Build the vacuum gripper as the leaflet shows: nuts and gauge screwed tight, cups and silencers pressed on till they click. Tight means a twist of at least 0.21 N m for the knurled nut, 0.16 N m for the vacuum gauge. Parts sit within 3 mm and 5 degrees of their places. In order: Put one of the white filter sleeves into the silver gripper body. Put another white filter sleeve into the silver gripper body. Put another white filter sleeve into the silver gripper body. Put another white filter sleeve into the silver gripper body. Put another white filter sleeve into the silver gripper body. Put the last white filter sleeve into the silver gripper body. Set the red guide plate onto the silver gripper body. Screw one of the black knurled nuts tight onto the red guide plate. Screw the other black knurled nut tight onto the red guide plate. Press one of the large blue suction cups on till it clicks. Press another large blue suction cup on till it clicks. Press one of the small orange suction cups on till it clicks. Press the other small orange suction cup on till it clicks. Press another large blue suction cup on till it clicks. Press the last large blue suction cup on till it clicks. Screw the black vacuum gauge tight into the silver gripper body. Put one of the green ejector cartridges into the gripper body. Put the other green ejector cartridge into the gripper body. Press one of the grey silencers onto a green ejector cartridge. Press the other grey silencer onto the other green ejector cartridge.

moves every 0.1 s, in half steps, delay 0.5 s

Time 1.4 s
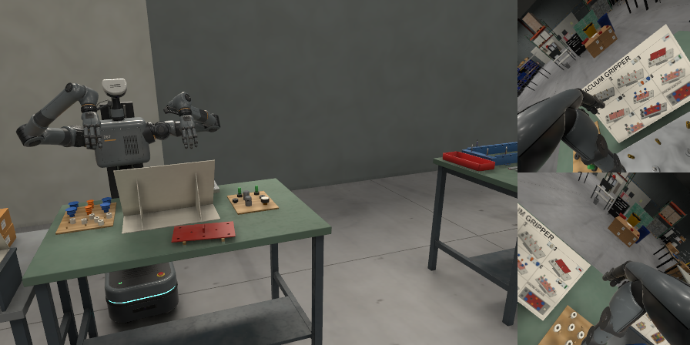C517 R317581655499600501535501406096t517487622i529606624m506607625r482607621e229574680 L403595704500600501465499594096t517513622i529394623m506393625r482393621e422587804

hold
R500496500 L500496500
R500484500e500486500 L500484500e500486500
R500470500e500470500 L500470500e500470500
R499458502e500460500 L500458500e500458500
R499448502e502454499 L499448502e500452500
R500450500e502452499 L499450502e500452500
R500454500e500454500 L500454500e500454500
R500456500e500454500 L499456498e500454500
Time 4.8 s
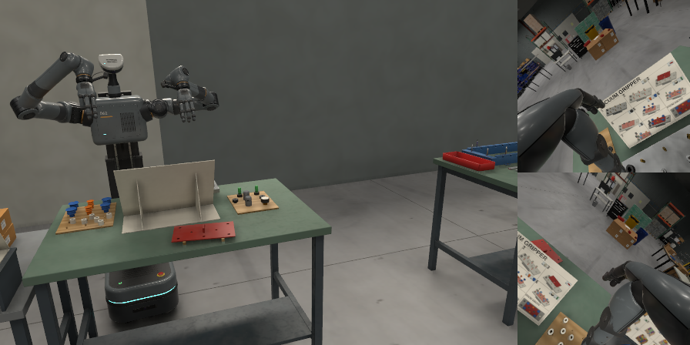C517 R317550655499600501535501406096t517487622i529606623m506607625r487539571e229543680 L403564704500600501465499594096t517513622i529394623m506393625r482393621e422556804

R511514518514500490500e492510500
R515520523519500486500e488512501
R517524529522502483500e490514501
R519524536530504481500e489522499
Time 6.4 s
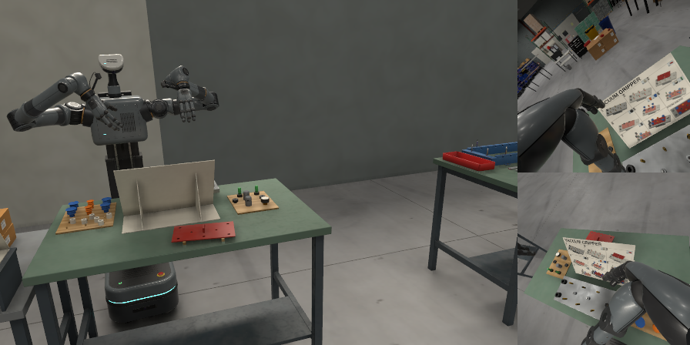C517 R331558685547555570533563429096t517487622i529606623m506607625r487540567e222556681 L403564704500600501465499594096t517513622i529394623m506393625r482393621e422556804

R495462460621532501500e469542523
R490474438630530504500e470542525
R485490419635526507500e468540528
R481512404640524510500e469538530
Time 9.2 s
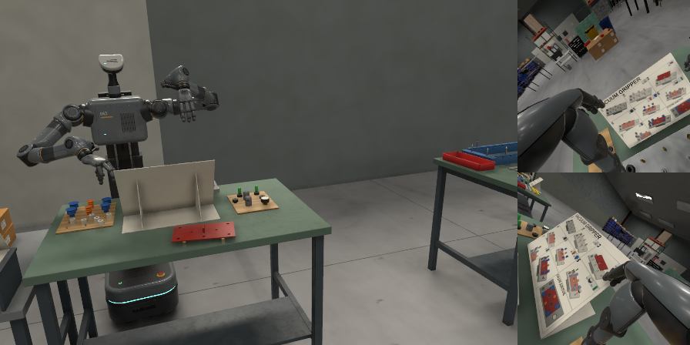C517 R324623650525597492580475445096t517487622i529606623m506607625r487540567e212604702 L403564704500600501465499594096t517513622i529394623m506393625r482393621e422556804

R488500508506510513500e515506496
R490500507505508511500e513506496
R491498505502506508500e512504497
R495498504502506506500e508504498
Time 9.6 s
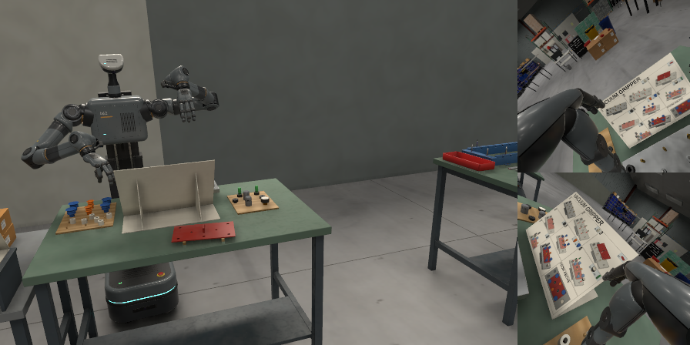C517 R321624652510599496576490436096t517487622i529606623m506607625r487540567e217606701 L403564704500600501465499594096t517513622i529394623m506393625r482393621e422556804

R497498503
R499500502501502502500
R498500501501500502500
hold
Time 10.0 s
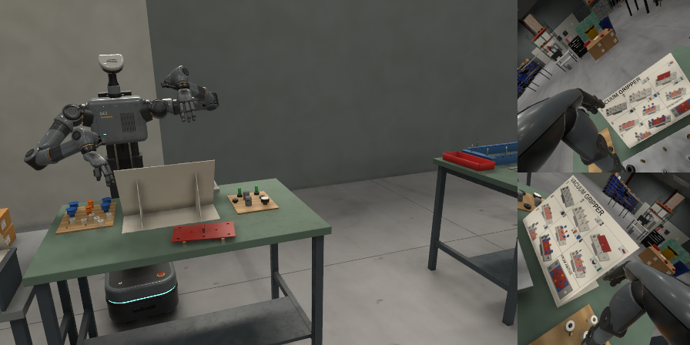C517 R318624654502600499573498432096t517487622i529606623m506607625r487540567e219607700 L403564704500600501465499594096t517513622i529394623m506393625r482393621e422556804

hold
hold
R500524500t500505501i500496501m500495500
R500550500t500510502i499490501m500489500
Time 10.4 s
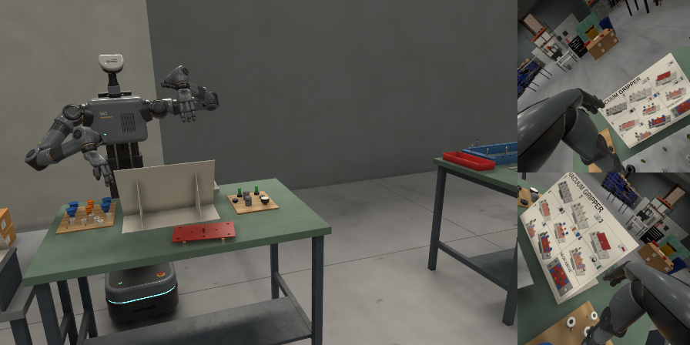C517 R318624654500600500571500430096t517487622i529606623m506607625r487540567e220608700 L403564704500600501465499594096t517513622i529394623m506393625r482393621e422556804

R500572500t500513502i499489501m500488500
R500584500t500512501i499488500m500488500
R498586501i499488500m500488500
R500576500i499488500m500488500
R500566500i499488500m500488500
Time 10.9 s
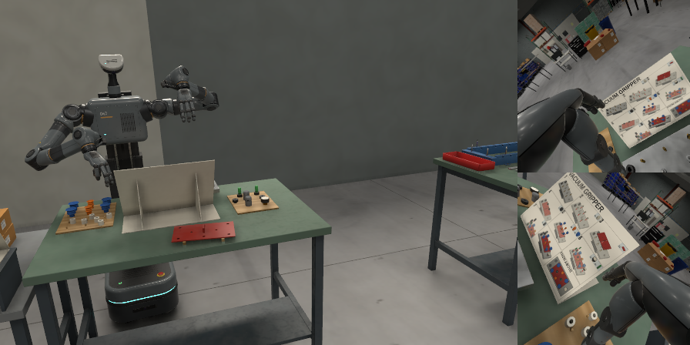C517 R318625654500600500571500430096t517488622i529605624m506606625r487540567e220608700 L403564704500600501465499594096t517513622i529394623m506393625r482393621e422556804

R500556500t500502498i499488500m500488500
R498544501t500507499i500495500m500495500
R500532500t500510500i500495500m500495500
R500516500t500511500m500497500
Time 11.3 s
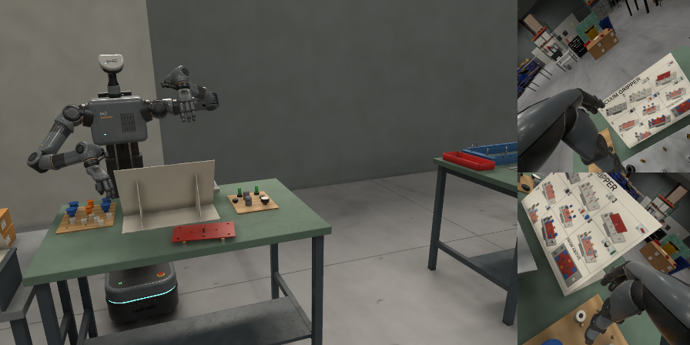C517 R318644654500600500571500430069t517503626i527588625m506589625r487540567e219614707 L403564704500600501465499594096t517513622i529394623m506393625r482393621e422556804

Rt500501500i500499500m500499500
Rt500509499i500494499m500494499r500500499
R500500500t500501500i500499500m500499500r500499500
Rt500505500r500500501
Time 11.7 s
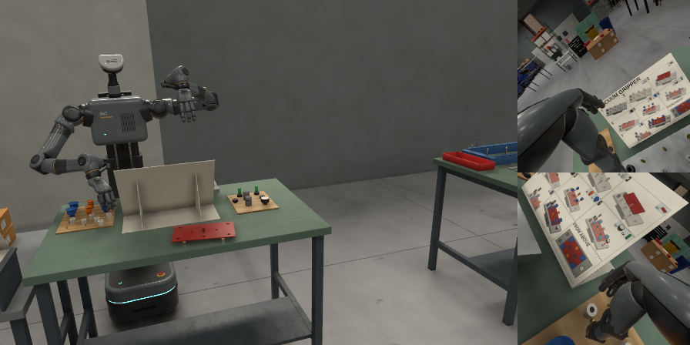C517 R318655654500600500571500430055t517506624i526576625m506577625r487540567e219616710 L403564704500600501465499594096t517513622i529394623m506393625r482393621e422556804

R501508502t500506500i500499500m500499500r500501500
R501522504t500503500i500502500m500501500r500501500
R504532505
R503530503
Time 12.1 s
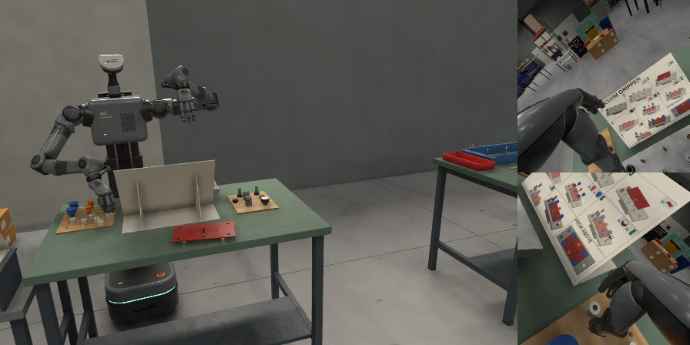C517 R318657654500600500571500430041t517515623i526572624m506573624r487540566e219616710 L403564704500600501465499594096t517513622i529394623m506393625r482393621e422556804

R500522500
R500510500
hold
hold
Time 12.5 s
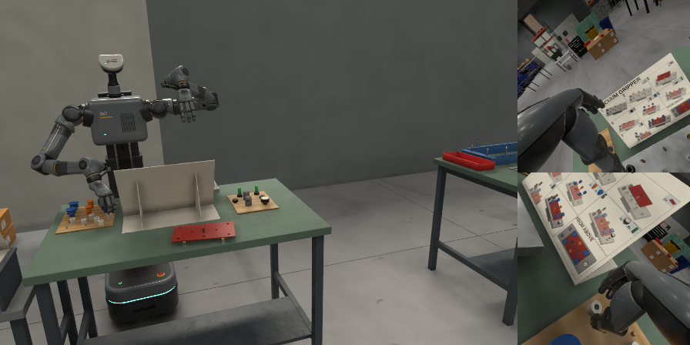C517 R318660655500600500571500430036t517520624i526573625m506573624r487541566e220618712 L403564704500600501465499594096t517513622i529394623m506393625r482393621e422556804

Rt500502500i500498500m500498500
Rt500507500i499492500m500492500
Rt500512500i499488500m500488500
Rt500511500i499488500m500488500
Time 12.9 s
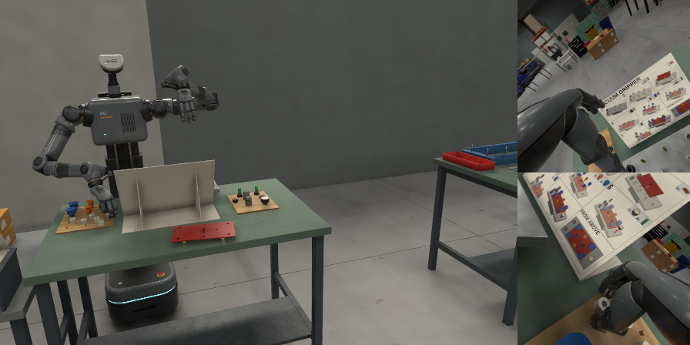C517 R318664655500600500571500430038t517520624i526574625m506574624r487541567e220618712 L403564704500600501465499594096t517513622i529394623m506393625r482393621e422556804

Rt500501500i500499500m500499500
Rt500504499i500499499m500499499r500500499
Rt501509497i500498499m500497498r500500497
Rt501512497i499494499m500493498
Rr500500497
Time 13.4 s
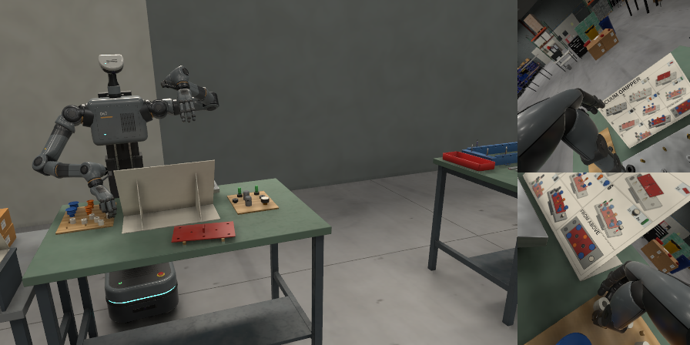C517 R318664655500600500571500430019t517529624i525564625m506564625r487541567e220618712 L403564704500600501465499594096t517513622i529394623m506393625r482393621e422556804

Ri500494499r500500497
Rt500506499i500496499m500496499
Ri500497499r500500497
Rr500500497
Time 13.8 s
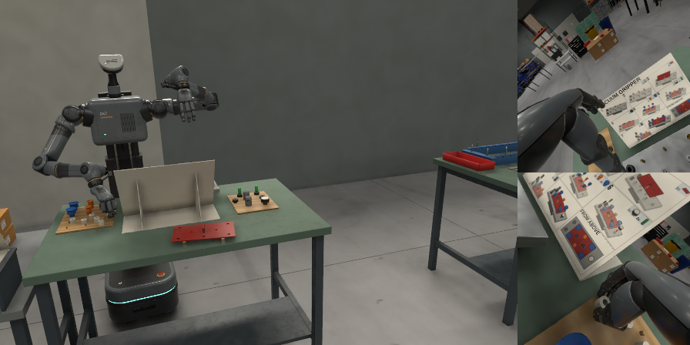C517 R318664655500600500571500430016t517531623i525564624m506564624r487541564e220618712 L403564704500600501465499594096t517513622i529394623m506393625r482393621e422556804

R500498500m500496498
R501482502r500501497
R501460502
R503434503
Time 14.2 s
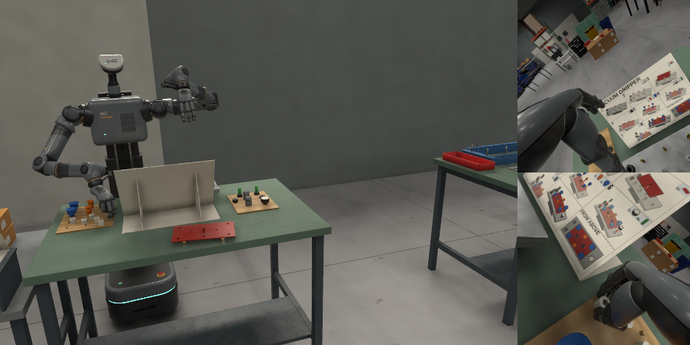C517 R318664655500600500571500430016t517530623i525562625m506563625r487541561e220618712 L403564704500600501465499594096t517513622i529394623m506393625r482393621e422556804

R509418508r500501499
R522414519500498500500
R536422529502496499500t501509498i500497499
R555446547502494501500t501508498
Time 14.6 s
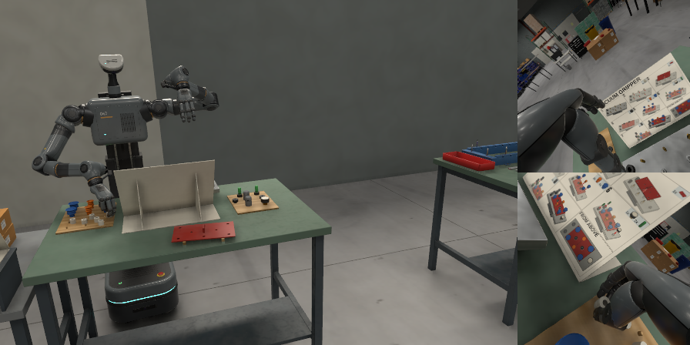C517 R318661655500600500571500430016t517530624i525562624m506563624r487541558e220618712 L403564704500600501465499594096t517513622i529394623m506393625r482393621e422556804

R572474561501492502500t501507498
R578488567500490500500e556506486
R580492567500490500500t501508498
R580492567500490500500t501509498i500496499m500495499
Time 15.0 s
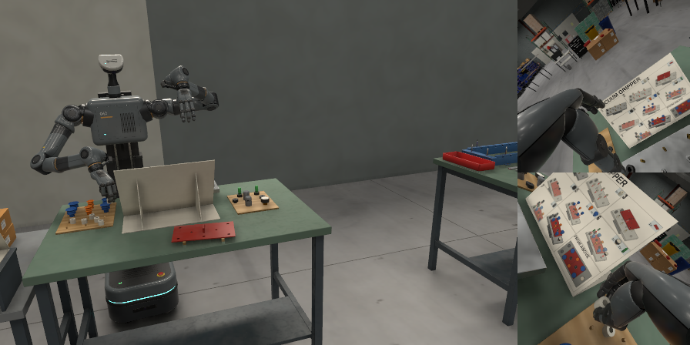C517 R323642659501600500572500431016t517530623i525562624m506563624r486543557e222615707 L403564704500600501465499594096t517513622i529394623m506393625r482393621e422556804

R580492568500492500500t501508498i500497499
R578492569502492499500t500506498m500496498
R578492567502490499500t500507498
R580494568499490498500t500506498m500496498
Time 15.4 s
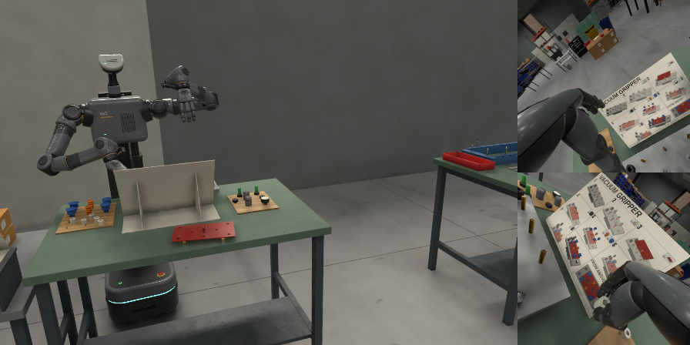C517 R336638671500600500576500435016t517530623i525562624m506563624r486543557e231616704 L403564704500600501465499594096t517513622i529394623m506393625r482393621e422556804

R580496568499490498500e571492502
R580498568500492500500e569474486
R580498567500492500500t501508498e569470488
R580500567501490498500e573480506
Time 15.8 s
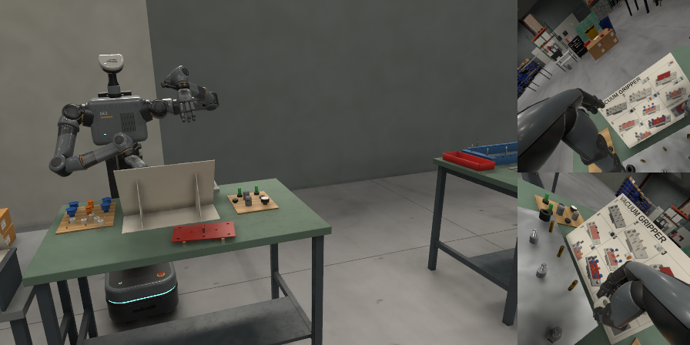C517 R356636688499600501581501441016t517530623i525562624m506563624r486543557e250618703 L403564704500600501465499594096t517513622i529394623m506393625r482393621e422556804

R580500568501490498500t501509498i500497499m500495499e575486520
R578500569500490500500t501510498i500496499e576480524
R576498568500492500500m500494498e572462511
R572498561501492498500e565446496
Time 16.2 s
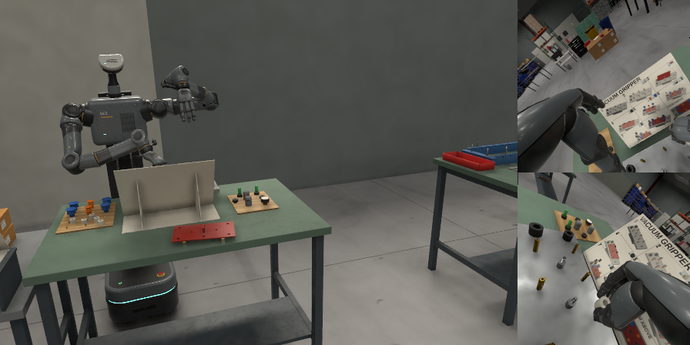C517 R373636703499600500585501447016t517530623i525562624m506563624r486543557e266613702 L403564704500600501465499594096t517513622i529394623m506393625r482393621e422556804

R564498554501492498500e561442495
R555500547499494498500e552448502
R545502541499494498500e545454506
R534506530e532462503
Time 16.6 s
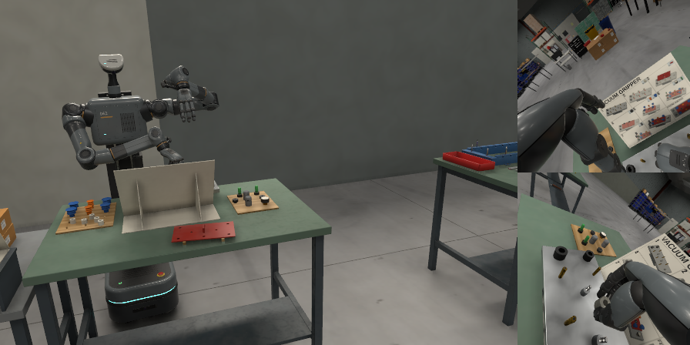C517 R388636716499600500588501452016t517531623i525562624m506564625r486543557e279610706 L403564704500600501465499594096t517513622i529394623m506393625r482393621e422556804

R522510519501498498500e521470500
R510508507e510482497
R502502501t501508498i500497499m500495498e504494499
Rt501506498m500496498
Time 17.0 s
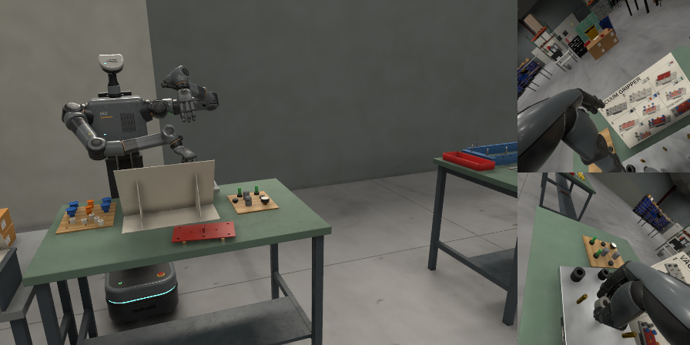C517 R402636729499600500590501457015t517531623i525562624m506563625r486543557e295596707 L403564704500600501465499594096t517513622i529394623m506393625r482393621e422556804

hold
hold
R501504502i500498500m500496499
R501508504e503492497
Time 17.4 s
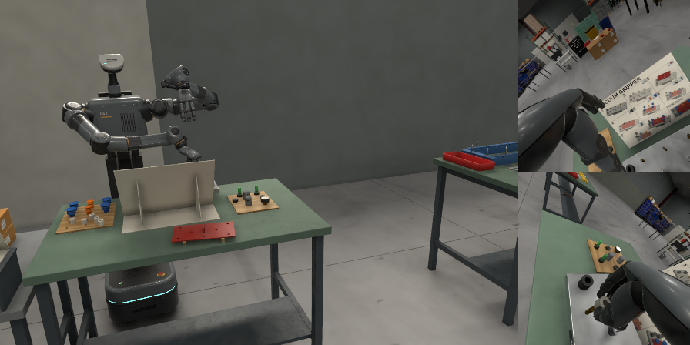C517 R405638731500600500591500458016t517531623i525562624m506563625r486543557e298592707 L403564704500600501465499594096t517513622i529394623m506393625r482393621e422556804

R501510504e505486494
R501510502e505486494
R500510500e503488495
R498510501e503488495
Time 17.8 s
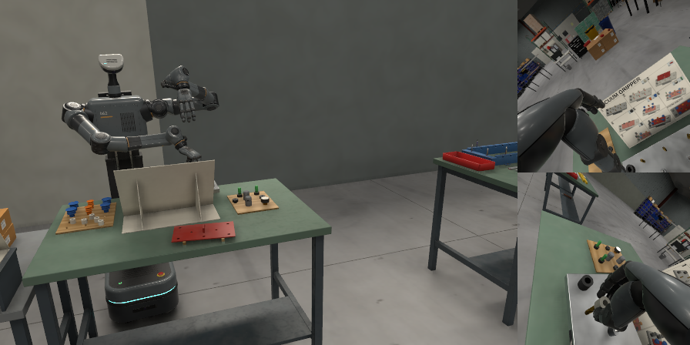C517 R405638731500600500591500458016t517530623i525562624m506563624r486543557e298592707 L403564704500600501465499594096t517513622i529394623m506393625r482393621e422556804

R498510501e503488495
R500510500e503488495
R500510500e505488496
R500510500e503488497
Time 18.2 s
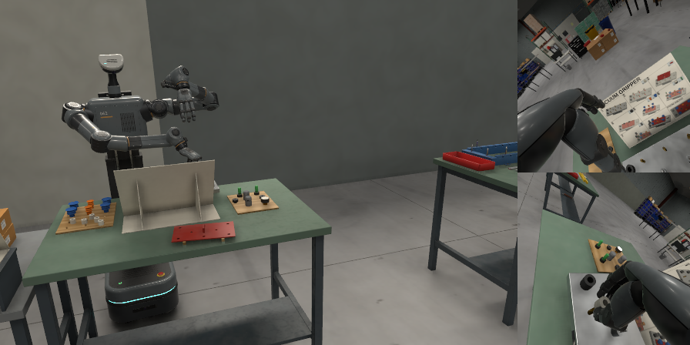C517 R406641732500600500591500458016t517530623i525563625m506563625r486543557e299589706 L403564704500600501465499594096t517513622i529394623m506393625r482393621e422556804

R500512500e503488497
R500510500e503488497
R500510500e503488497
R500510500e503486497
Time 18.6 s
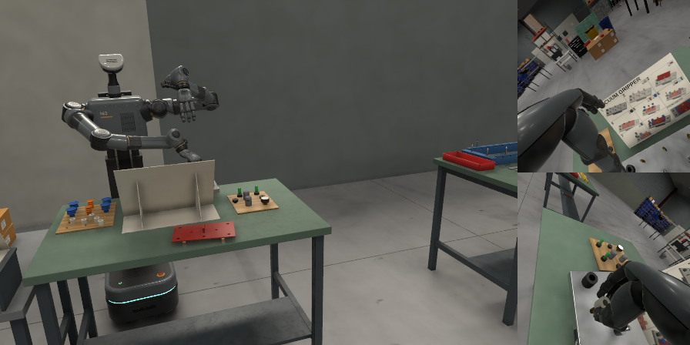C517 R406643732500600500591500458016t517530623i525562625m506563625r486543557e299586705 L403564704500600501465499594096t517513622i529394623m506393625r482393621e422556804

R500510500e504490499
R501512502e504490501
R501512502e506488500
R500510500e506488500
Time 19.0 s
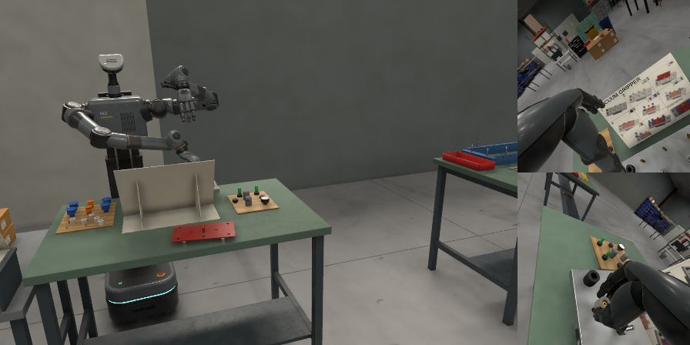C517 R405645732500600500591500458016t517530623i525562625m506563625r486543557e300585704 L403564704500600501465499594096t517513622i529394623m506393625r482393621e422556804

R500510500e504490501
R500510500e504490501
R500510500e505496503
R500510500
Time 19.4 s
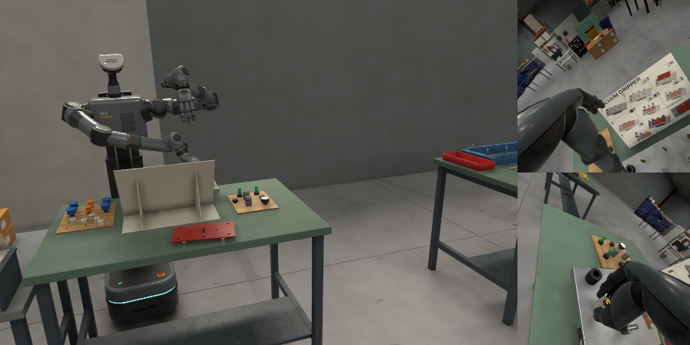C517 R405648732500600500591500458016t517530623i525562625m506563625r486543557e301582704 L403564704500600501465499594096t517513622i529394623m506393625r482393621e422556804

R500508500
hold
Rt501508498i500497498m500495498
Rt501509498i500496499
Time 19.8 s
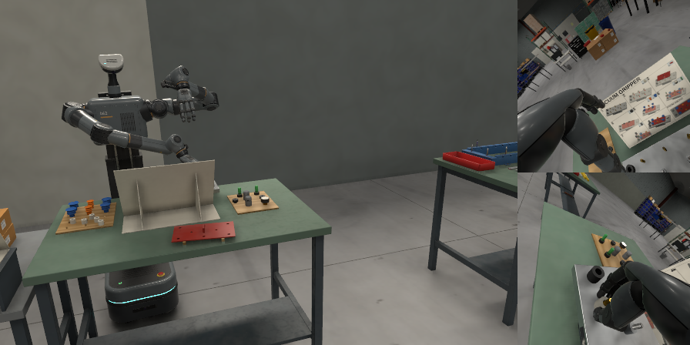C517 R405650732500600500591500458016t517530623i525562625m506563625r486543557e302580704 L403564704500600501465499594096t517513622i529394623m506393625r482393621e422556804

hold
Rt500504499i500499500m500498499
R500502500t500499500i500501500m500501500
R500500500i500502500m500502500
Rt500498500i500502500m500502500
R500498500t500498500i500503500m500503500
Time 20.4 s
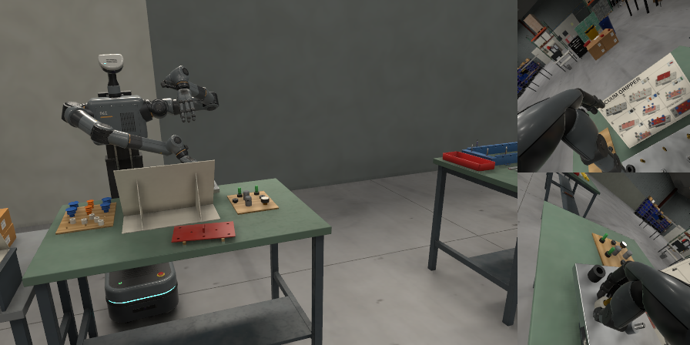C517 R406651732500600500591500458015t517530623i525561624m506563624r486543557e302580704 L403564704500600501465499594096t517513622i529394623m506393625r482393621e422556804

R500496500t500495500i501505500m500505500
Rt500491500i501510500m500509500r500499505
R498496501t500493500
R498480501r500499505
R498460499r500499505e501470487
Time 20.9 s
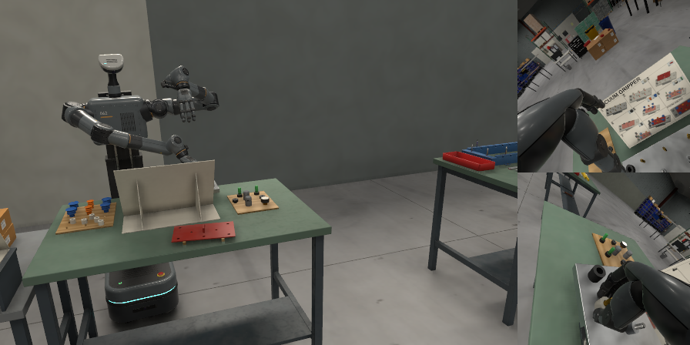C517 R406651732500600500591500458020t517528623i525563624m506565624r486543557e302580704 L403564704500600501465499594096t517513622i529394623m506393625r482393621e422556804

R487448489500498500500r500499505e494444473
R469442480500494500500e477440457
R445458462501492502500
R424482447501492502500
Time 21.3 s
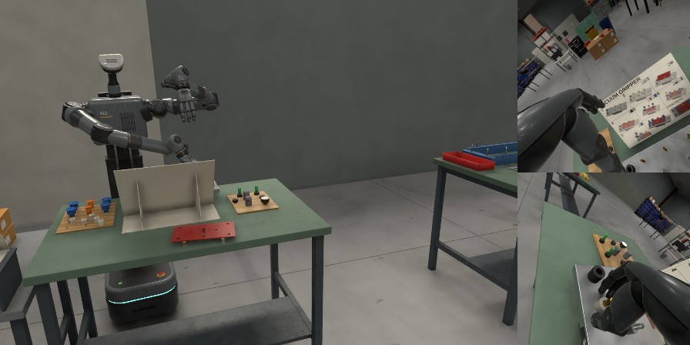C517 R406649732500600500591500458037t517520623i526573624m506574624r487542561e302579704 L403564704500600501465499594096t517513622i529394623m506393625r482393621e422556804

R414496440500490500500
R413500438501490502500
R413502438501490502500
R414502440501490502500
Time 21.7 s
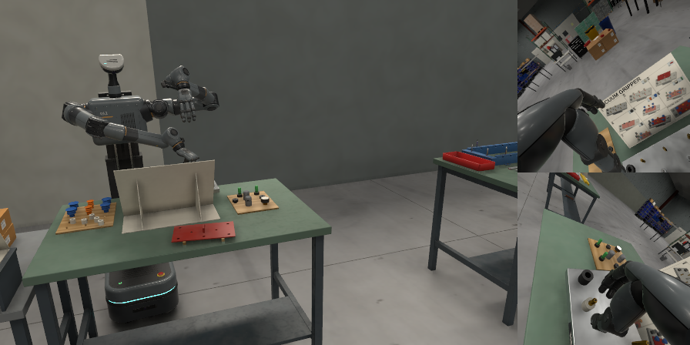C517 R399638727500600500592500461038t517520623i526574624m506574624r487541566e297569695 L403564704500600501465499594096t517513622i529394623m506393625r482393621e422556804

R414500440501490502500
R414502440501490502500
R414502440501490502500e406478483
R414504440500490500500e410474491
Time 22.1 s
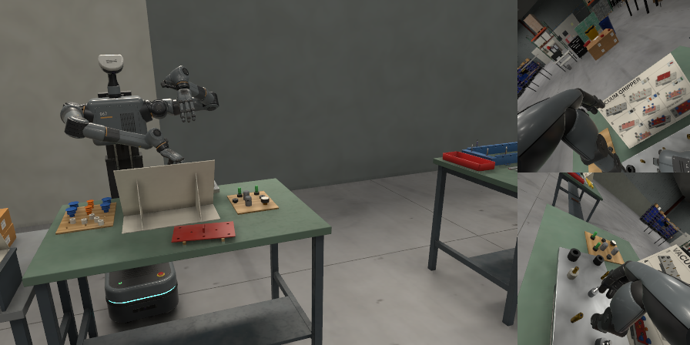C517 R383637715500600500594500467038t517520623i526574624m506574624r487541566e283567685 L403564704500600501465499594096t517513622i529394623m506393625r482393621e422556804

R416510439500490500500e408474497
R416518441501490502500e418474503
R419520442501490502500
R418522440501490502500
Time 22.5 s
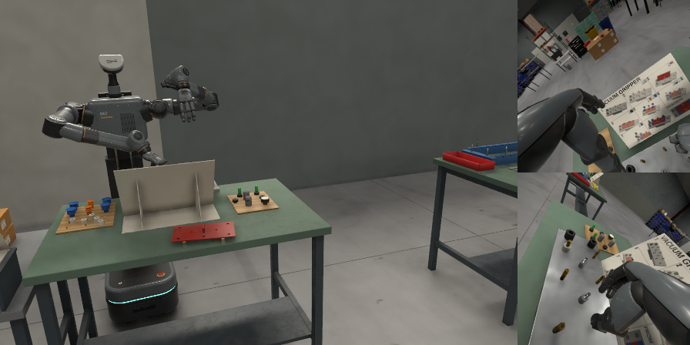C517 R365638702500600500597500474038t517520623i526574624m506574624r487541566e261565677 L403564704500600501465499594096t517513622i529394623m506393625r482393621e422556804

R416524441501490502500
R416524441498490501500
R419524442500490500500
R419524442501490502500e471452515
